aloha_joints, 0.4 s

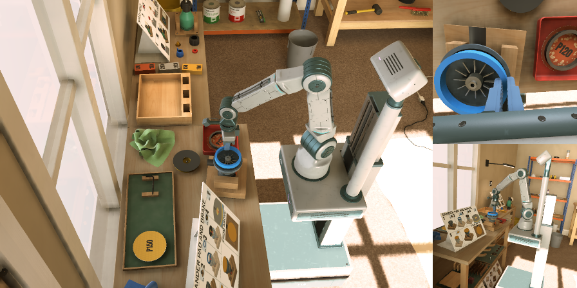R joints -26 9 -36 126 7 48 -15, 424 -47 169, 0 0 -100, 1 -100 0, 7. Torso joints 480. Base. Camera 578 1077 1530, -6 -64 -77, -100 7 2
[-0.455, 0.153, -0.631, 2.193, 0.124, 0.832, -0.269, 0.06, 0.480, 0.000, 0.000, 0.000]

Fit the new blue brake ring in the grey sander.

[-0.510, 0.168, -0.693, 2.200, 0.150, 0.819, -0.293, 0.00, 0.480, 0.000, 0.000, 0.000]
